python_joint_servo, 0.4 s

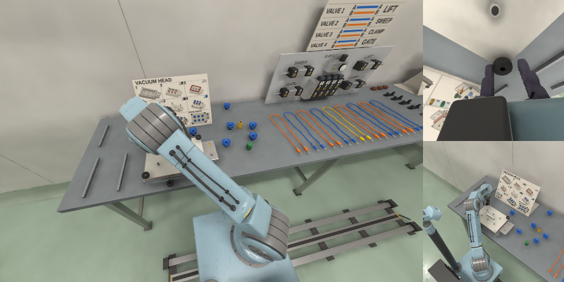R joints -51 48 -25 74 1 73 136, 551 375 80, 0 0 -100, -74 68 0, 39. Torso joints 500. Base. Camera 17 168 625, 65 -14 -75, -21 -98 0
arm.servo_j([-0.892, 0.845, -0.444, 1.300, 0.018, 1.267, 2.367])
arm.gripper.move(0.039)
torso.move(0.500)
base.move(0.000, 0.000, 0.000)

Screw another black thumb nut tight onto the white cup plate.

arm.servo_j([-0.812, 0.845, -0.297, 1.258, -0.091, 1.259, 1.921])
